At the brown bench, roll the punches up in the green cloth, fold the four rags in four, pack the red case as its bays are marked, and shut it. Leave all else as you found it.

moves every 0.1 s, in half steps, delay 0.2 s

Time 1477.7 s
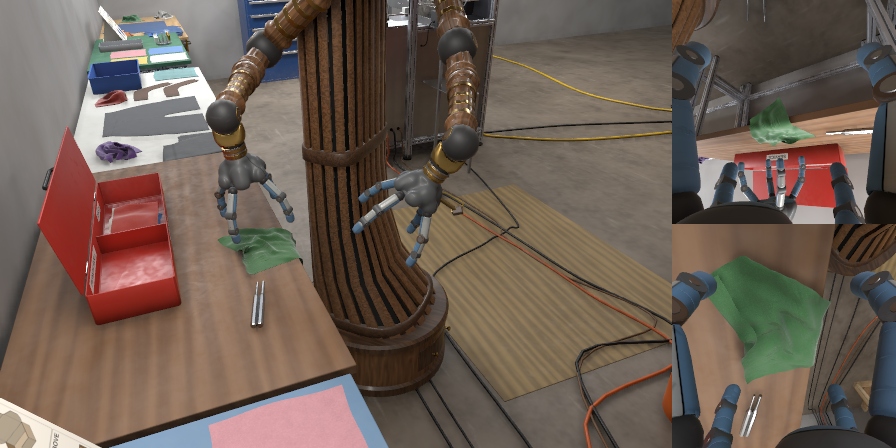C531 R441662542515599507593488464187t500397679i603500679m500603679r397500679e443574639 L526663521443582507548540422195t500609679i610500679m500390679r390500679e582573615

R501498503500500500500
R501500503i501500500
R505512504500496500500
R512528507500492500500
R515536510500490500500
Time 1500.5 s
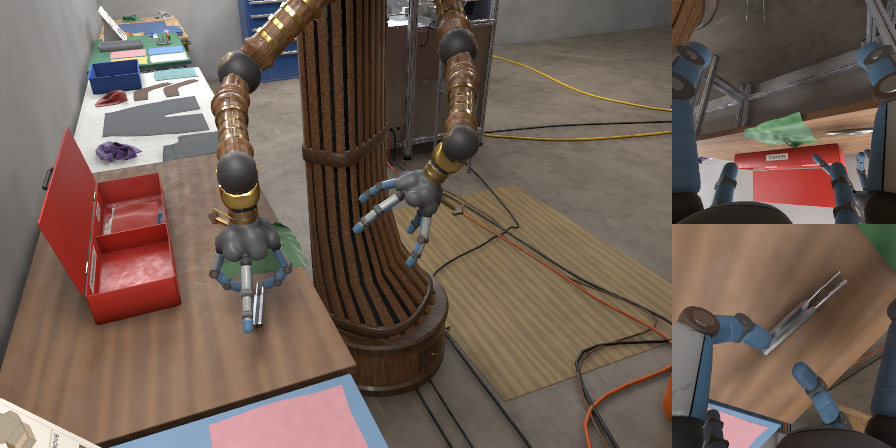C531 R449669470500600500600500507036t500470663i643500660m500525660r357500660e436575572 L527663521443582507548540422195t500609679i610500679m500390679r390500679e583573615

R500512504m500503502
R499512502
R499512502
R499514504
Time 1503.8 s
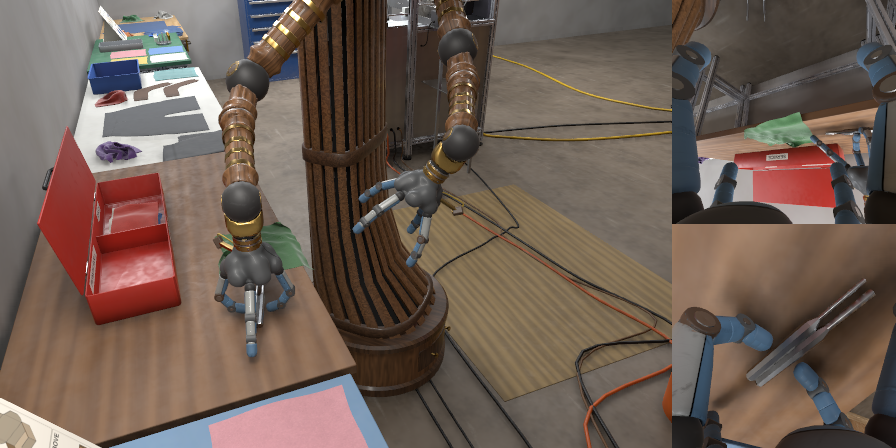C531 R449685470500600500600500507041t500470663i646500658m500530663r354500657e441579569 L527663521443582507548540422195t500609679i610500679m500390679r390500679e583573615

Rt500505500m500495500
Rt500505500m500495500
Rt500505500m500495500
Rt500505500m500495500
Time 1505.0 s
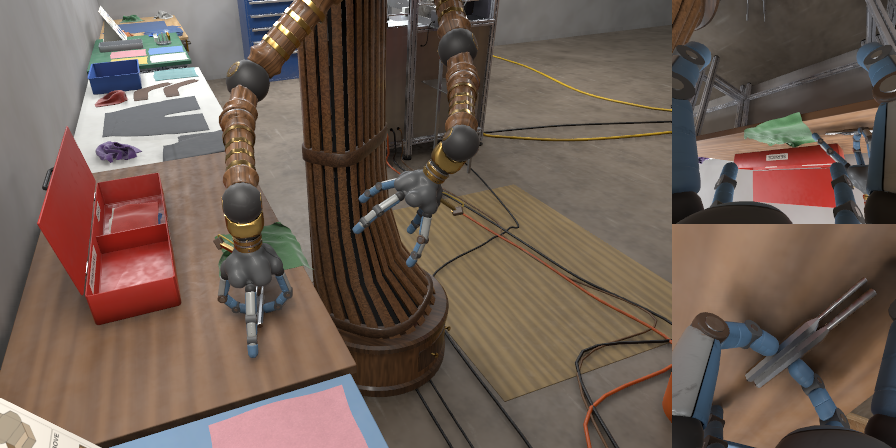C531 R449685470500600500600500507023t500478662i638500664m500521662r362500664e441579569 L527663521443582507548540422195t500609679i610500679m500390679r390500679e583573615

Ri492500505r508500505
Rt500505497i492500505r508500505
Ri492500505m500493496r508500505
Ri492500505r508500505
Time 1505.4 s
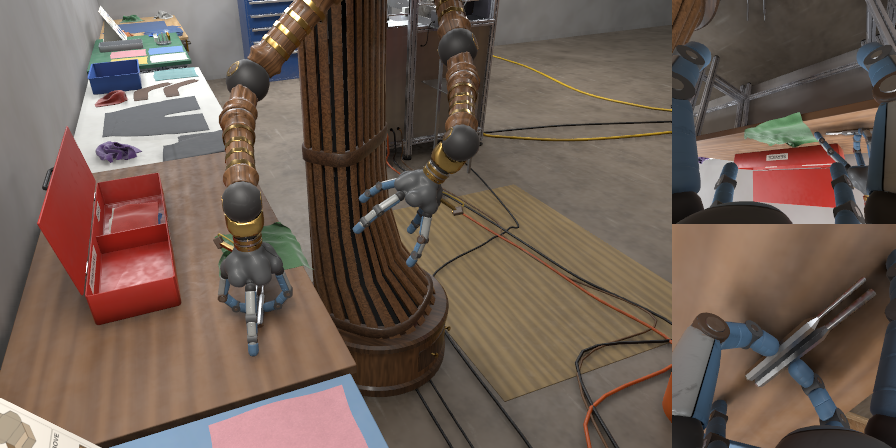C531 R449685470500600500600500507023t500479662i631500669m500521662r369500668e441579569 L527663521443582507548540422195t500609679i610500679m500390679r390500679e583573615

Ri492500505r508500505
Ri492500505r508500505
Ri492500505r508500505
Ri492500505r508500505
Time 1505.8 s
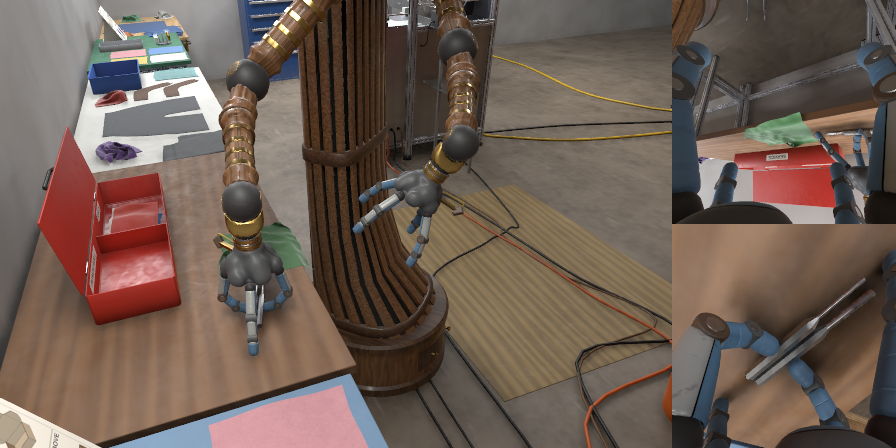C531 R449685470500600500600500507023t500479663i629500670m500521662r371500670e441579569 L527663521443582507548540422195t500609679i610500679m500390679r390500679e583573615

Rr508500505
Ri493500504r509500505
Ri494500503
Rr508500504
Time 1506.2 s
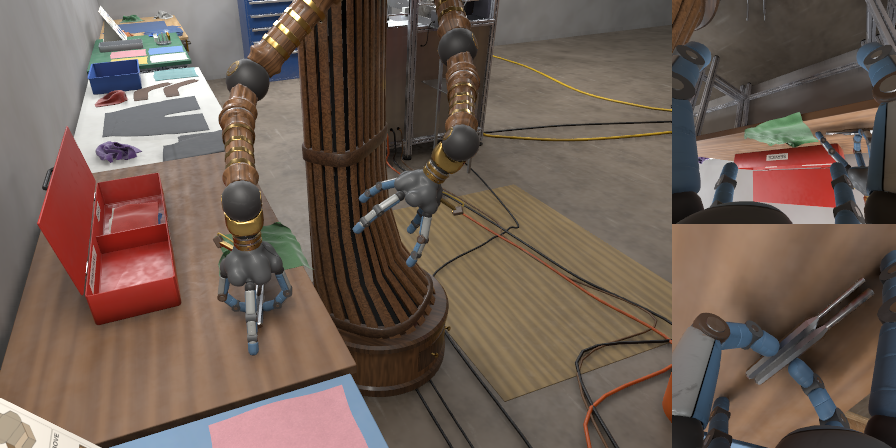C531 R449684470500600500600500507022t500479662i628500671m500521662r372500671e441579569 L527663521443582507548540422195t500609679i610500679m500390679r390500679e582573615

Ri493500504r508500504
Ri492500505
Rr509500505
Ri493500504
Rt500505497i495500503
hold
Ri494500503
Ri494500503
Rm500493496
Ri492500504r508500504
hold
Ri491500505
Rr509500504
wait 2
Rr508500504
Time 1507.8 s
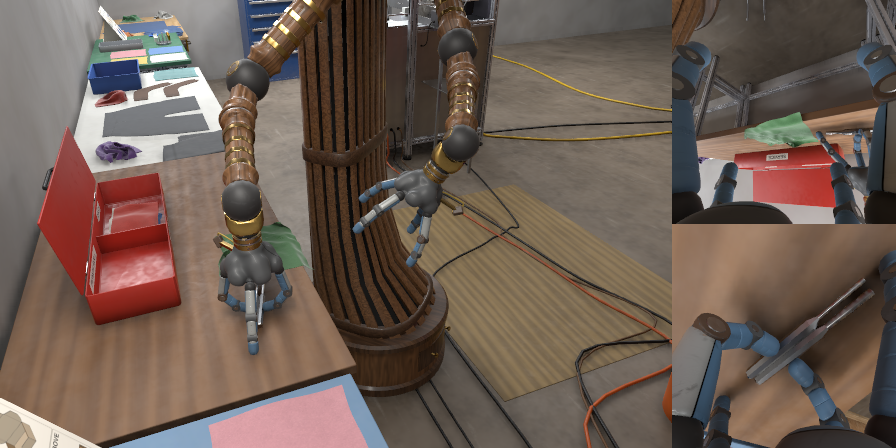C531 R449684470500600500600500507022t500480662i627500671m500521662r375500672e441579569 L527663521443582507548540422195t500609679i610500679m500390679r390500679e582573615

Rr507500504
hold
hold
Rr508500504
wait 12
Rt500505496
hold
hold
hold
R499502504
R499498504
R500494504m500493496
R500490504i493500504
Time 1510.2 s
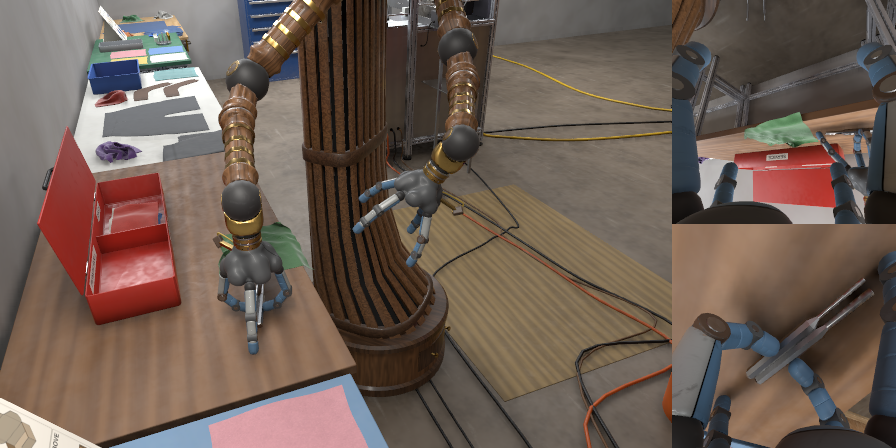C531 R449684470500600500600500507022t500480662i626500672m500521663r376500672e441579569 L527663521443582507548540422195t500609679i610500679m500390679r390500679e582573615

R500486504i494500503r506500503
R499484504t500501501i497500501r503500502
R499488502t500501501m500497499r501500501
Rt500497504i528500481m500502504r471500481
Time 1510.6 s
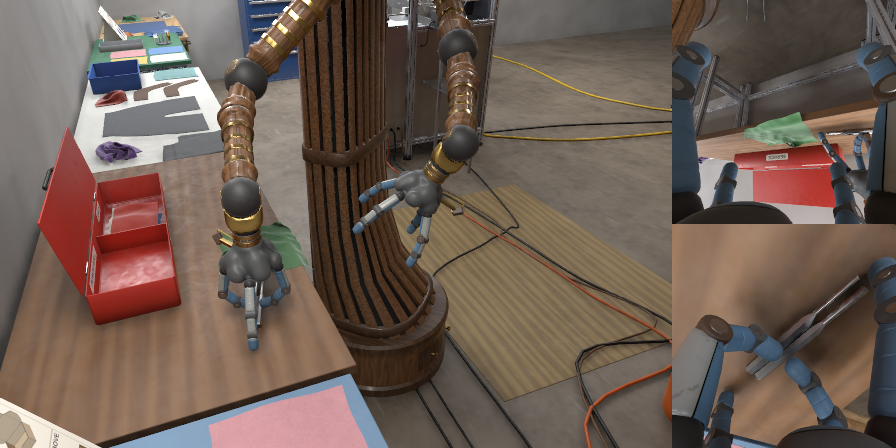C531 R449682470500600500600500507011t500484659i618500676m500515659r383500676e440579570 L527663521443582507548540422195t500609679i610500679m500390679r390500679e583573615

R501498503t500501503m500500504
Rt500502502m500499503
Rt500504501m500496501
Rt500505500m500495500
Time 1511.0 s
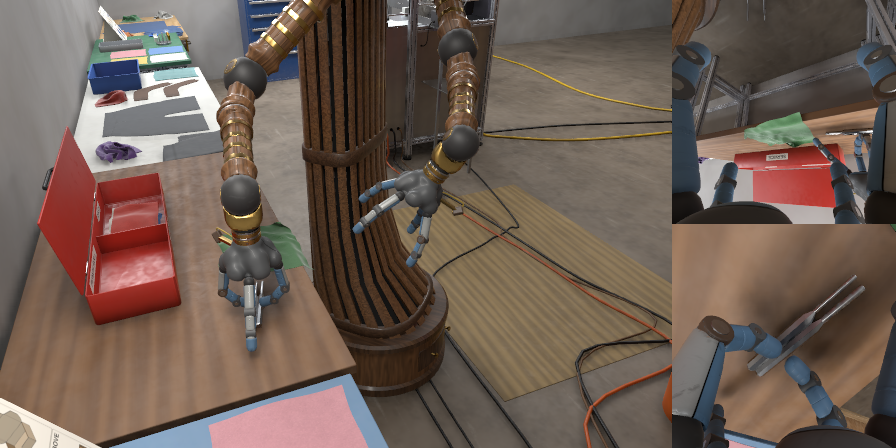C531 R449681470500600500600500507012t500484663i642500661m500515663r358500661e440578570 L527663521443582507548540422195t500609679i610500679m500390679r390500679e583573615

Rt500505500m500495500
Rt500505500m500495500
R499494502498506499500t500499500m500502500
R499486502498518499500
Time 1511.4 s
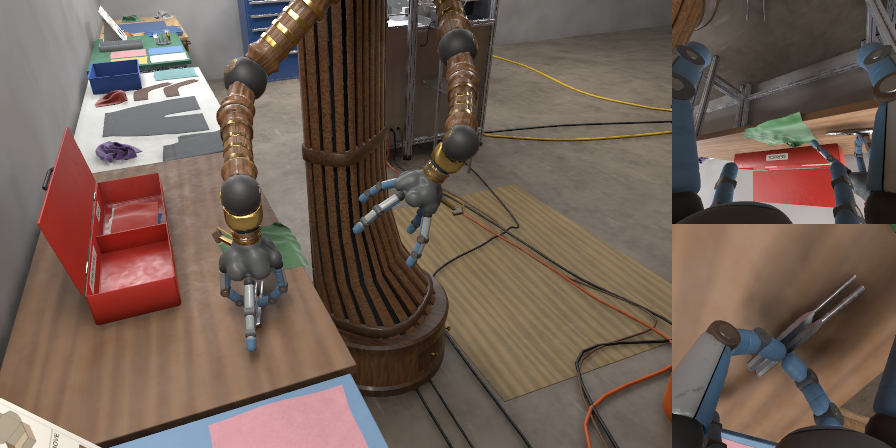C531 R449681470500600500600500507000t500490663i645500658m500510663r354500658e440578570 L527663521443582507548540422195t500609679i610500679m500390679r390500679e583573615

R499478504500526500500t500495500m500505500
R499476504500528500500m500504500
R499476504500528500500t500496500m500505500e509510499
R499478504500526500500t500497500
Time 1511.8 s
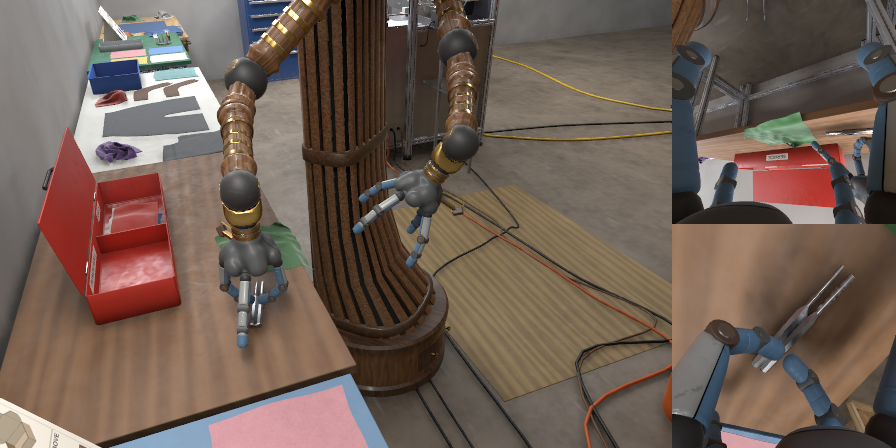C531 R449678470500600500600500493006t500487663i646500658m500513663r354500658e440579571 L527663521443582507548540422195t500609679i610500679m500390679r390500679e583573615

R501478503501526498500t500496500m500504500
R499478502500528500500t500496500m500504500
R499482504500522500500
hold
